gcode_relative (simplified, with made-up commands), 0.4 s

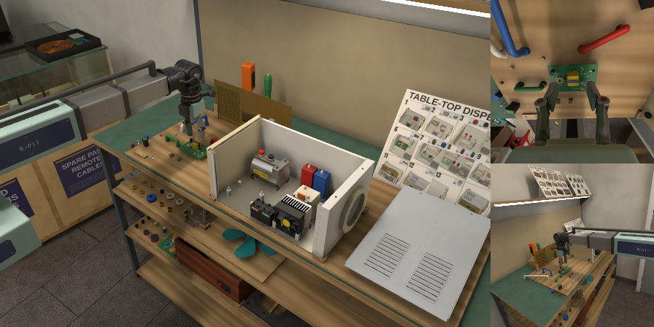R 754 -33 84, 0 0 -100, 0 -100 0, 50. Base. Camera -33 -926 829, 61 52 -60, 63 -77 -2

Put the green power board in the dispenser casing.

G91 G1 X-0.2 Y-0.6 Z-22.5
